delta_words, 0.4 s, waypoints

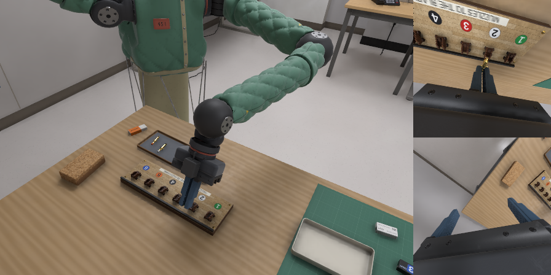R -491 303 511, 0 100 0, 95 0 32, 110. L -33 544 425, -28 87 -41, 83 0 -55, 5. Camera 602, 2 63 77, 100 -3 0

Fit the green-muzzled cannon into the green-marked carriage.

R right 0 L right 43 down 7 near 28 ccw 1 close 5
